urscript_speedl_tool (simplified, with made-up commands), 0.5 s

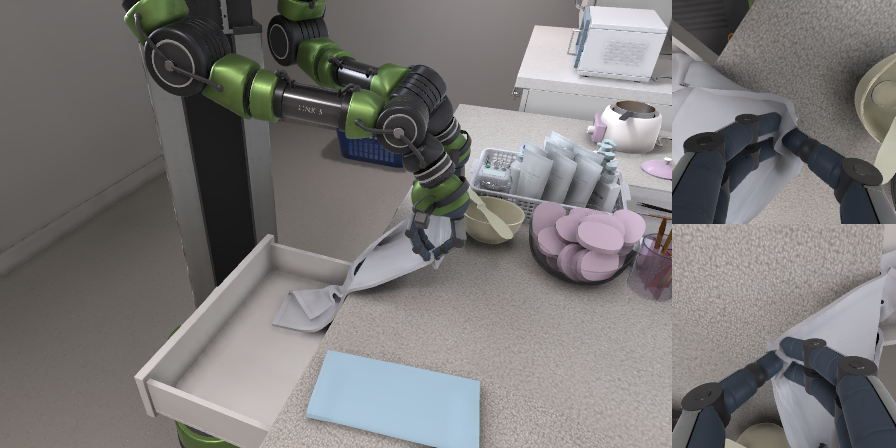R 166 497 665, 1 100 8, -90 -2 43, 0, tips 0 -9 145, 12 5 146, -12 6 147. L 200 494 816, -3 100 2, 98 3 20, 0, tips 0 6 145, 12 -10 147, -12 -9 147. Camera 1375, 0 55 83, 100 0 0

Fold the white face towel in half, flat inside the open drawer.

right: speedl(in_tool([0.068, 0.099, -0.128, 0.08, -0.05, 0.35]), a=5)
right: rq_move(255)
right: set_thumb([0.000, 0.000, 0.000])
right: set_index([0.000, 0.000, 0.000])
right: set_middle([0.000, 0.000, 0.000])
left: speedl(in_tool([-0.029, -0.074, -0.130, -0.08, 0.04, 0.58]), a=5)
left: rq_move(255)
left: set_thumb([0.000, 0.000, 0.000])
left: set_index([0.000, 0.000, 0.000])
left: set_middle([0.000, 0.000, 0.000])
